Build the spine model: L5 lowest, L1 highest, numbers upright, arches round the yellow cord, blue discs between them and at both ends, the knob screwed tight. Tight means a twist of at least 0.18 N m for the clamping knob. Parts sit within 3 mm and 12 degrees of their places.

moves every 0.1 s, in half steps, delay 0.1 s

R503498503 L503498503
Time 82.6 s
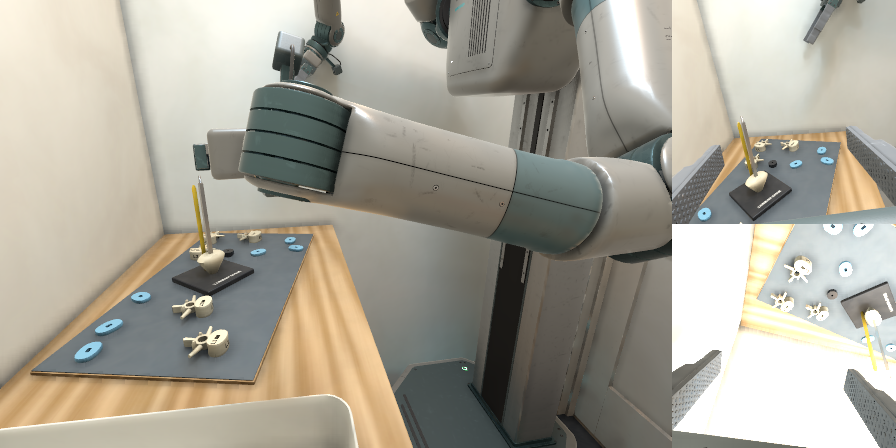C518 R456495517440578484526500404128e501375476 L472514376470515594595501530128e574520327

Re501494510
Re504478530
Re507468550
Re507470547
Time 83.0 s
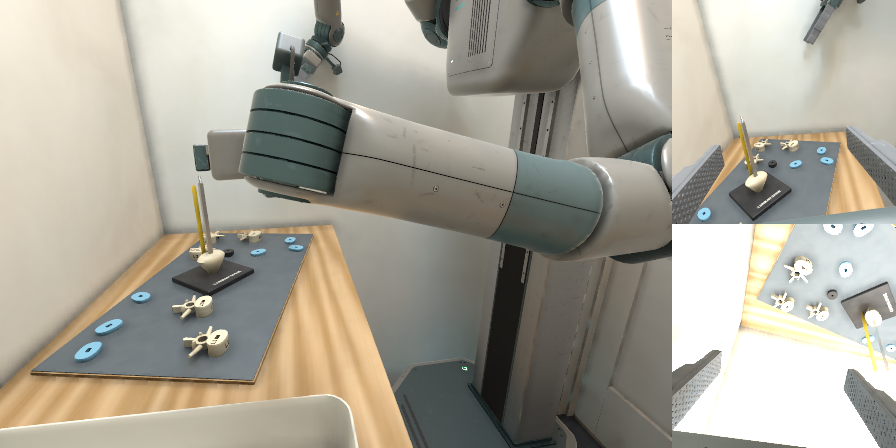C518 R456495517440578484526500404128e502372480 L472514376470515594595501530128e574520327

hold
hold
R501500501
hold
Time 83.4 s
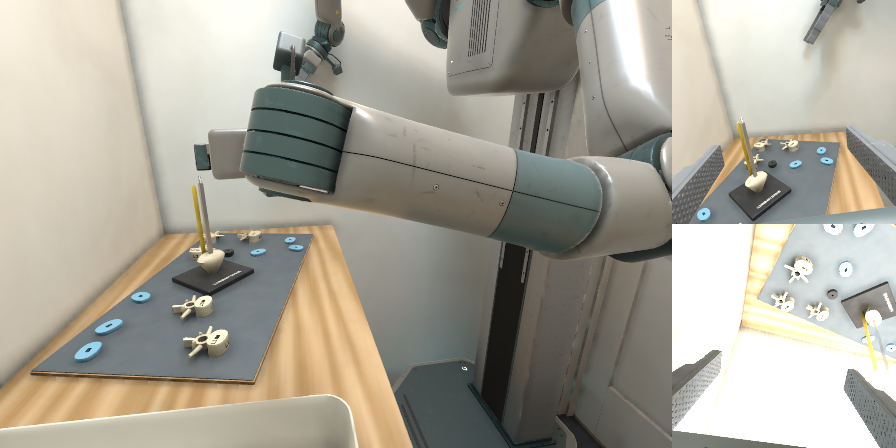C518 R456494517440578484526500403128e502370483 L472514376470515594595501530128e574520327

hold
hold
hold
B500505500
